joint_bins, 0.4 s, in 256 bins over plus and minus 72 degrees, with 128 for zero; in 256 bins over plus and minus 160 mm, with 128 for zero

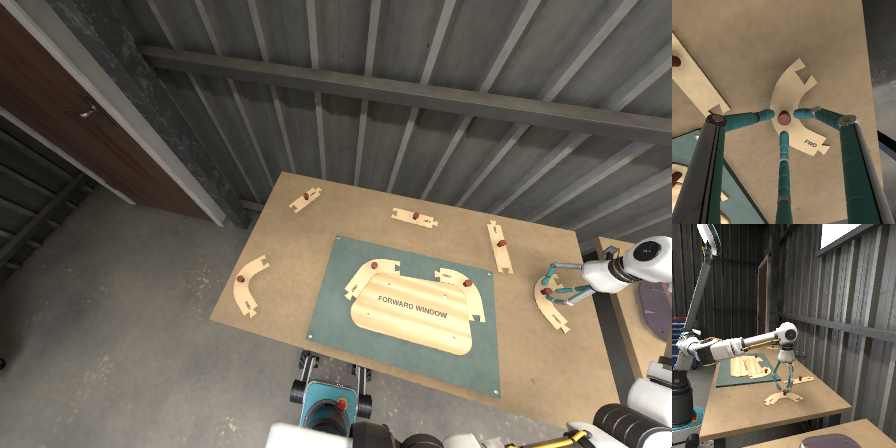R joints 134 73 -100 56 -93 106 -53, 575 -644 892, 0 0 -100, -83 -56 0, 34, tips 0 -23 200, 21 11 200, -20 12 200. Torso joints 145. Base. Camera 299 0 1634, 47 9 -88, 17 -99 -1

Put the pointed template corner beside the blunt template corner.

125 129 128 130 129 126 129 31 128 132 127 123 125 127 132 126 127 128 128 128 128
